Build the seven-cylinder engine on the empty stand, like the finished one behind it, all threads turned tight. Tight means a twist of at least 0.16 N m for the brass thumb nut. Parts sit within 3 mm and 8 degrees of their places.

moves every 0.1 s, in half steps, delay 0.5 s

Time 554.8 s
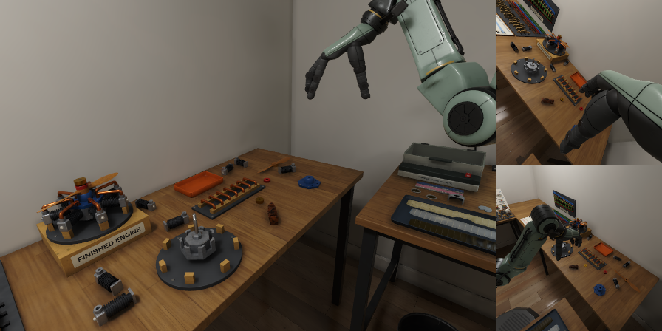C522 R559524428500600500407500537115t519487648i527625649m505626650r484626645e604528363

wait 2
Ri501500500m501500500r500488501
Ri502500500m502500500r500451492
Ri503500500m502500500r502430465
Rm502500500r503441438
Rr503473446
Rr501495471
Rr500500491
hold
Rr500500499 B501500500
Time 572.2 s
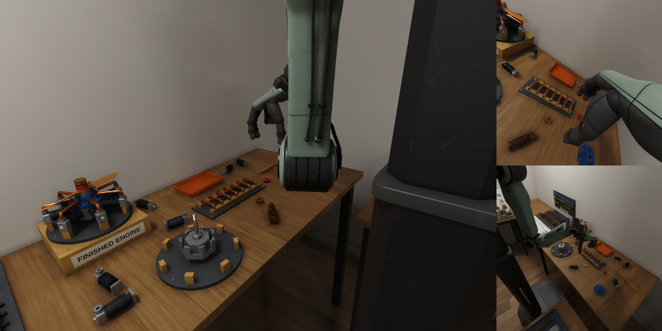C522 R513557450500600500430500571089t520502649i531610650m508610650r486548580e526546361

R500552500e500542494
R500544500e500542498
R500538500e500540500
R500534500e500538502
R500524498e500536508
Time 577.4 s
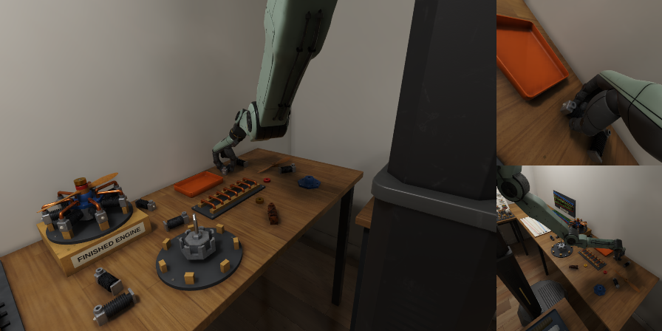C522 R470613523507598516409500542027t519530649i531575651m508576650r487548580e512538423

R500492500m499489495r500500497
R500480498t503526492i498485495r500500497
R498454492r500500497
R495432482500502500500m500489496r500501497
R491428468500504500500r500501497
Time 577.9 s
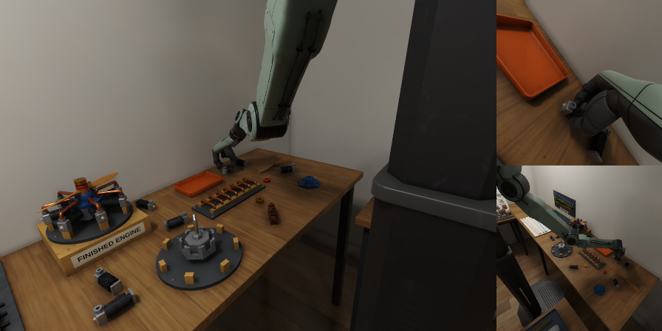C522 R470613523507599516409500542023t519532648i531574650m508575649r487548577e512538423

R486434455500506498500
R484440447498506498500r500501497
R481456431498508500500
R476474411500510500500
R471486395498512500500r500502498
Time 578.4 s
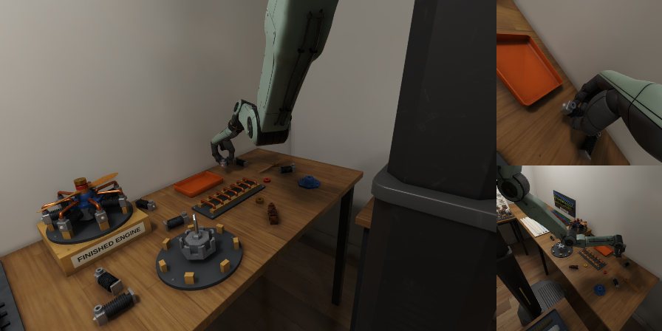C522 R469601521507598516410499543023t519532649i531573650m508574649r487549572e512541420

R471494385498512500500
R471500379498512500500
R473502375498514500500
R475502375498514500500
R474502373498512498500
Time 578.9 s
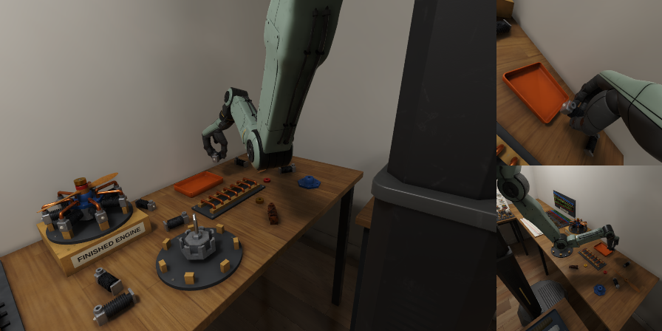C522 R464589501509598516414499550023t519532649i531573650m508574650r486550568e511552404

R476502369498512498500
R478502365498514500500
R482502369498512500500
R487502378498510500500
R487502388498510500500
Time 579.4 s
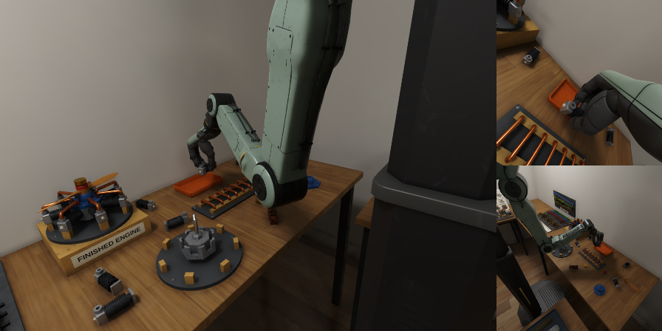C522 R457588467510598514421499561023t519532649i531573650m508574650r486552567e515562377

R489502396498510500500
R490502402498508500500
R492502406498508500500
R492502410498508500500
R492502414498508500500
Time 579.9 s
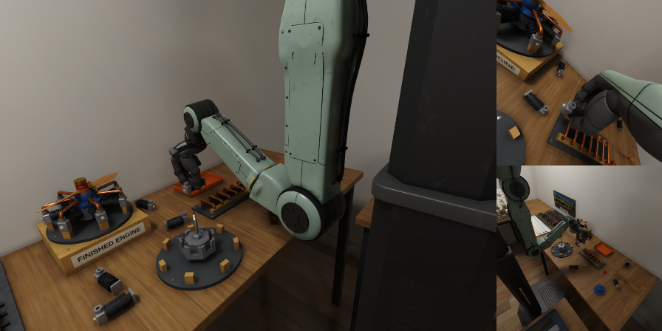C522 R452588432512598513428499570023t519532649i531573650m508574650r486552567e526564354

R494502416498508498500t504526492
R494502416498506498500
R492502414498506500500
R494504414498508500500
R495514426498506498500
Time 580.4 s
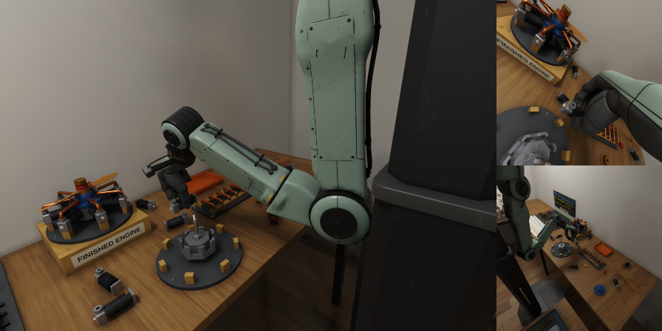C522 R450588406513598512435499576023t519532649i531573650m508574650r486552567e539563350

R496530444498504498500
R497534466
R499526486
R500514496498500500500
R500508498
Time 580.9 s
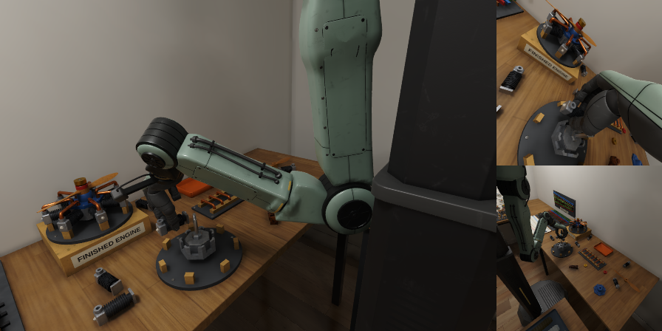C522 R448589383513598512440499580023t519532649i532573650m508574649r486552567e543563356

R500504500498500500500
hold
hold
R500502502500504500500
R500506504500508502500
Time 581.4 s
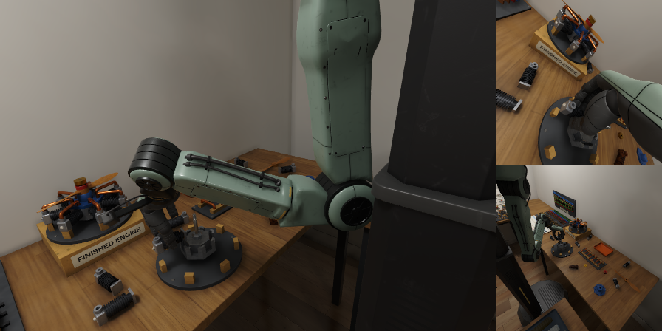C522 R448595377514598511441500581023t519532649i532573650m508574649r486552567e543563358

R500510502500506502500
R500512500500504500500
R500514500
R500518500
R500522500
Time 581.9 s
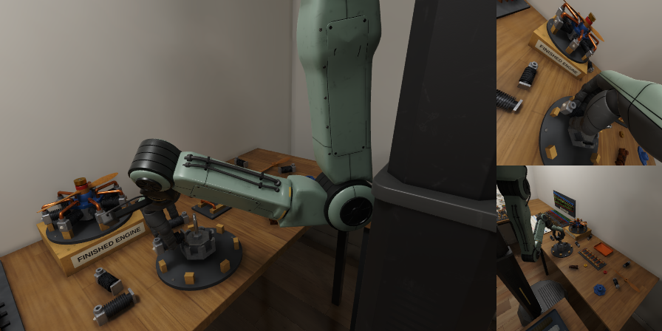C522 R448596377514598510443500582023t519532649i532573650m508574649r486552567e543563358

R500522500
R500518500
R500514500
R500510500
R500506500
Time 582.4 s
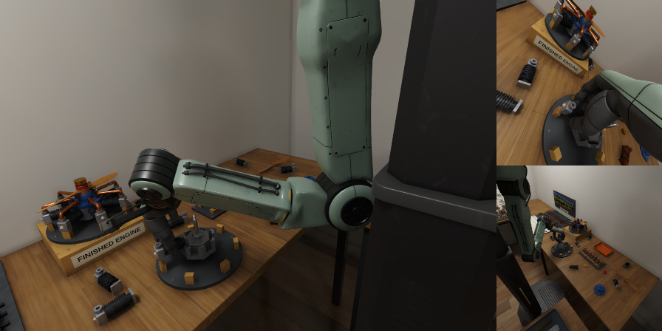C522 R448600377514599509445500584023t519532649i532573650m508574649r486552567e543563358

hold
hold
Rt502514497i498493498m499495498
R500500500t500500501i500499500m500499500
Rt500499500i500501500m500501500
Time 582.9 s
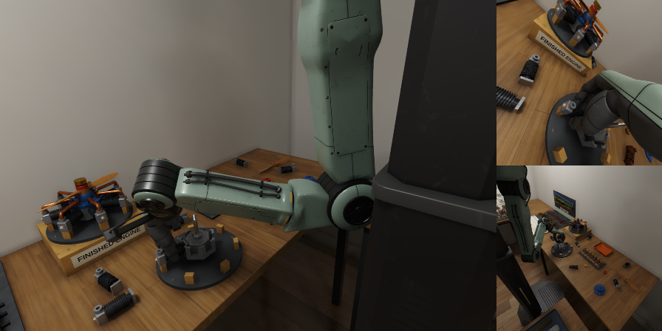C522 R448604377514599509445500584023t519532649i531573650m508574649r486552567e544563358

hold
Rt500500499i500501500m500501500
Ri500501500m500501500
Rt500496500i500505500m500506500r500500501
Rt501493500i500511499m500511500r500498505
Rt501495500i499509499m500508500r500498506
Rt500499500i499505500r500499506
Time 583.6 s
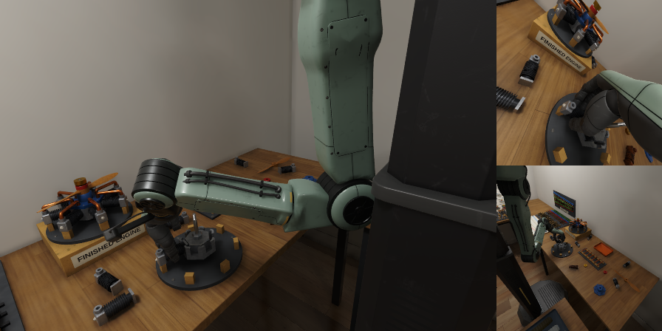C522 R448604377514599509445500584027t519529649i531575651m508576650r486552567e544563358

Ri500502500m500501500r500499506
R500492500t500498500i500504500m500504500r500499506
R498480502t500494500i500507500m500508500r500498505
R492458510500504502500t500494500i500507500
R485440525498510502500i500505500m500505500
R472448549496518504500
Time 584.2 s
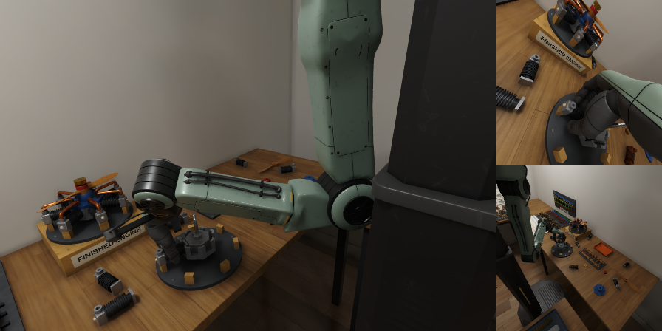C522 R448604377514599509445500584042t520524649i531586650m508586650r486550574e544563358

R459466574496528508500
R446482594496538510500
R439494607497542512500
R437500613497544514500
R435500615499544516500
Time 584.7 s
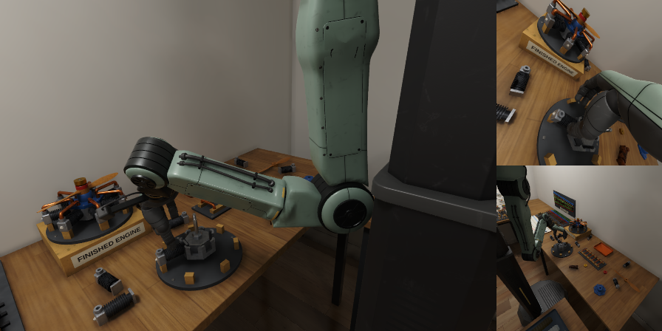C522 R446594381513599507450500587056t519519649i531594650m508594650r487548580e540563357

R435500615503544516500
R437500613503546516500
R437500611503546516500
R437504609505544516500
R442520599507540514500
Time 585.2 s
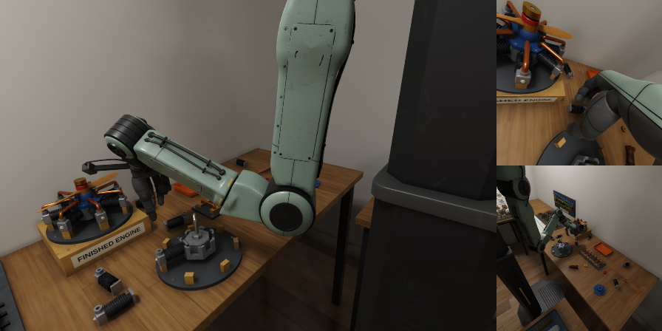C522 R430591409503600499485502599057t519518649i531594650m508595650r487548580e517564358

R450538584507534512500
R464552558506524510500
R479558533504514506500
R491544514502506504500
R496524504
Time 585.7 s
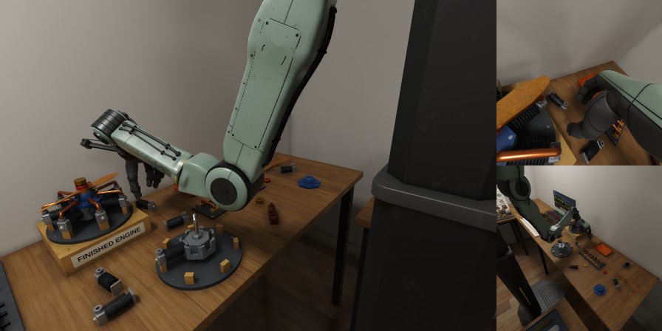C522 R412592440489599502527501596057t519518649i531594650m508595650r487548580e491558371

R498512498
R500506498
hold
hold
hold
